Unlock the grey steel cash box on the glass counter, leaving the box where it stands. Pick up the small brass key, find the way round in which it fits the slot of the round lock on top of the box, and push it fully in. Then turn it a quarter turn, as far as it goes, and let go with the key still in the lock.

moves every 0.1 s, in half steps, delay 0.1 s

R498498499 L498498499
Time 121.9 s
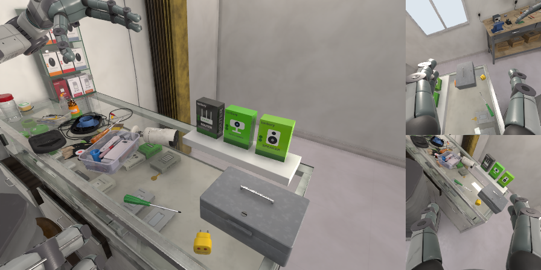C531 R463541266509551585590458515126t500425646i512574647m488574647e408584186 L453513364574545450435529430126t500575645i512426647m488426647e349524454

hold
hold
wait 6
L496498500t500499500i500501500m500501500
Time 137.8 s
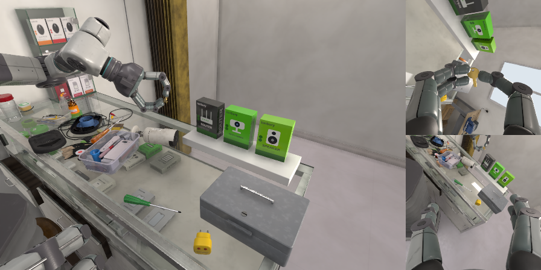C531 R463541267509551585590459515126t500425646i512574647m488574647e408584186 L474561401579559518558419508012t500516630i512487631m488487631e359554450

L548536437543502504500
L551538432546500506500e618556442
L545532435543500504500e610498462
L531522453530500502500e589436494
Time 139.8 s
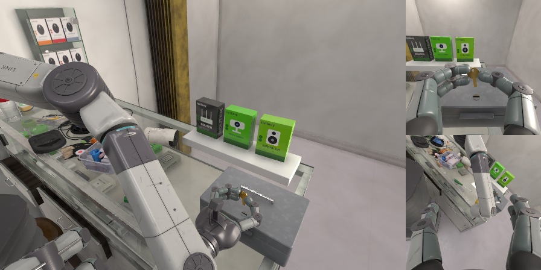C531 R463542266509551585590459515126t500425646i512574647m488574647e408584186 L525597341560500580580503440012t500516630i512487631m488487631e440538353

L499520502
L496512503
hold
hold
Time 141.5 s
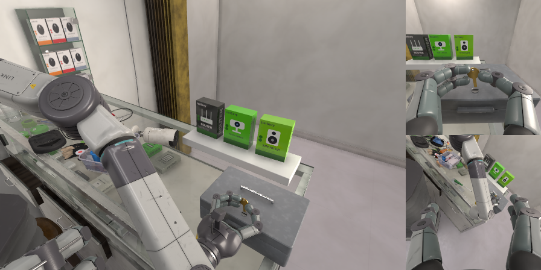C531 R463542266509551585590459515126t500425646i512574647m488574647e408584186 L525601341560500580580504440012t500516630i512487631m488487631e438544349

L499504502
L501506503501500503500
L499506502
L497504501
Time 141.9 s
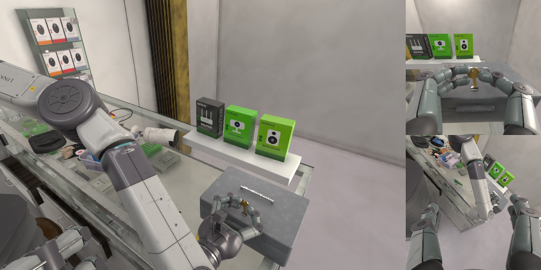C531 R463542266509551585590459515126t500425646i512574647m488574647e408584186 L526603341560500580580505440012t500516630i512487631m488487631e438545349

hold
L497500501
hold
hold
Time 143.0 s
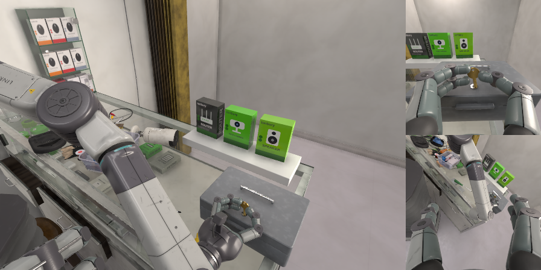C531 R463542266509551585590459515126t500425646i512574647m488574647e408584186 L526604341560500580580506440012t500517630i512487631m488487631e438546348

hold
L495496504
hold
L498496504
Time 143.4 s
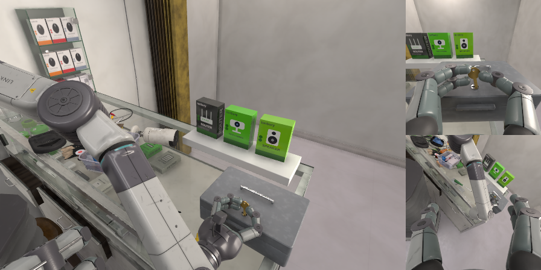C531 R464542266509551585590459515126t500425646i512574647m488574647e408584186 L526604342560500580580506440012t500517631i512488631m488488630e438546348

L498496504
L497496505
hold
L495498504
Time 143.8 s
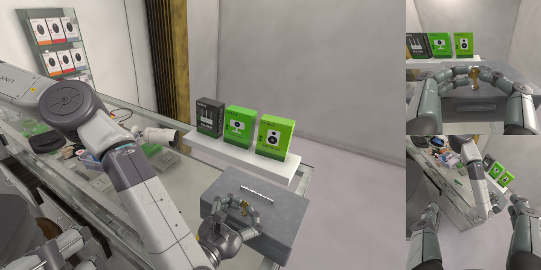C531 R463542266509551585590459515126t500425646i512574647m488574647e408584186 L526604342560500580580506440012t500517631i512488631m488488630e438545349

hold
hold
L498496504t500486490i500509495m500511494
L497498505
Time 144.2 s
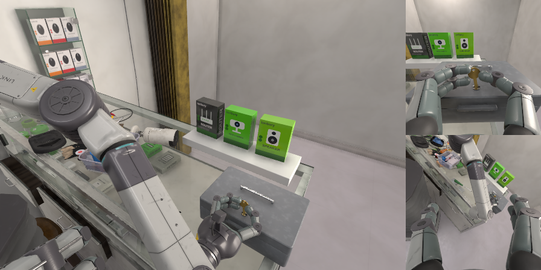C531 R463542266509551585590459515126t500425646i512574647m488574647e408584186 L526604342560500580580506440012t500517631i512488631m488488630e438545349

L497498505
hold
L499498502
hold
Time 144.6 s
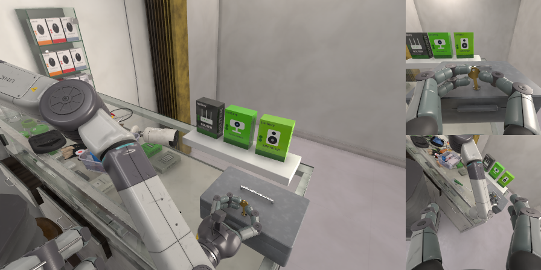C531 R463542266509551585590459515126t500425646i512574647m488574647e408584186 L526604343560500580580506440012t500517631i512488631m488488630e438545349

hold
L499498502
hold
Lm500510495
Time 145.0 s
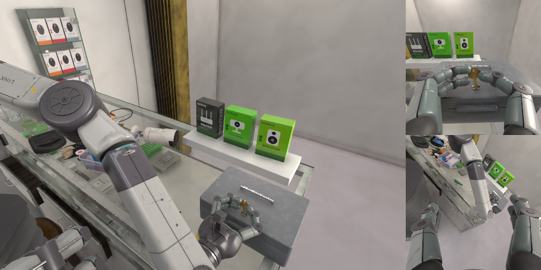C531 R463542266509551585590459515126t500425646i512574647m488574647e408584186 L526604342560500580580506440012t500517631i512488631m488488630e438546349

hold
hold
L498498499504500505500
L499500497510500512500
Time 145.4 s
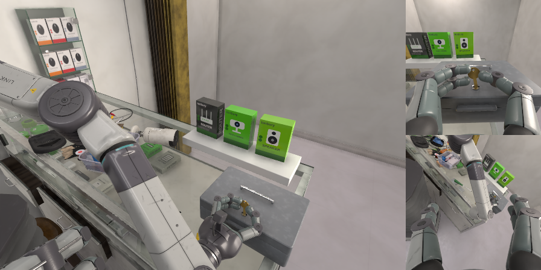C531 R463542266509551585590459515126t500425646i512574647m488574647e408584186 L526605342560500580580506440012t500517631i512488631m488488630e438546349

L499502497510500514500
L499502497510500512500
L498506499505500507500
L497508501
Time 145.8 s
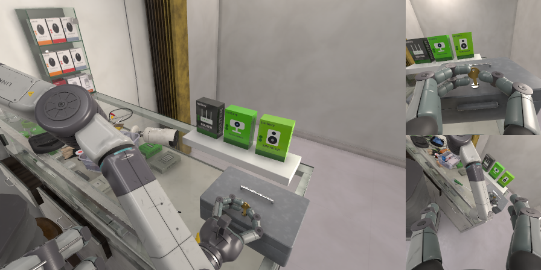C531 R463542266509551585590459515126t500425646i512574647m488574647e408584186 L526605342560500580579516441012t500517631i512488631m488487631e437547347

L497508501
L496508503
L496508503
L496510503
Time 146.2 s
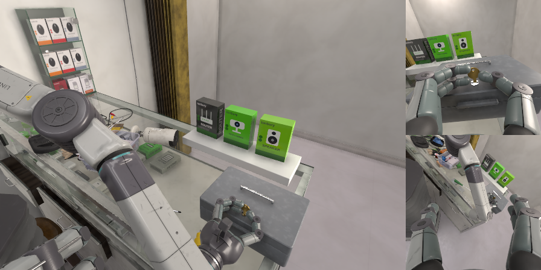C531 R463541266509551585590458515126t500425646i512574647m488574647e408584186 L527607341560500580579519442012t500517630i512488631m488487631e436549345

L496508503
L496504503
hold
hold
L496498503t500492495i500505497m500505497
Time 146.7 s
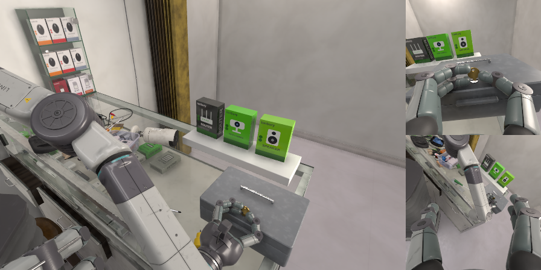C531 R463542266509551585590458515126t500425646i512574647m488574647e408584186 L527608341560500580579518441012t500517630i512488631m488487631e436550345

L496494503t500501500i500501500m500501500
Li500499500m500499500
L496492503t500502500i500498500m500498500
L497490501t500503500i500497500m500497500
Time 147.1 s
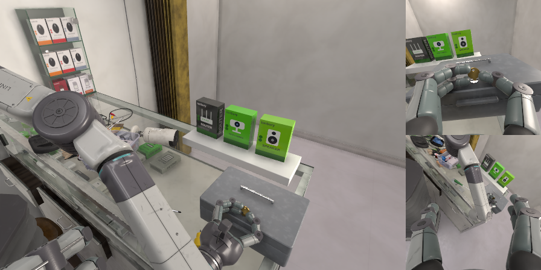C531 R464542266509551585590459515126t500425646i512574647m488574647e408584186 L527608341560500580579519441013t500517630i512488631m488487631e436550345

L496488500501500503500t500504500i500496500m500496500
L494484499498502508500i500494500m500495500
L494478499495504518500i500496500
L494472499491506531500t500500499
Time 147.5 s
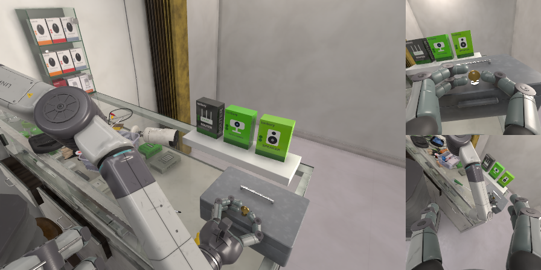C531 R463542266509551585590459515126t500425646i512574647m488574647e408584186 L526606341560502580578521441020t500521630i512483631m488483631e437547347

L495472497487508543500
L496472500485514551500
L496478500482518556500t500499500
L496484503480522555500
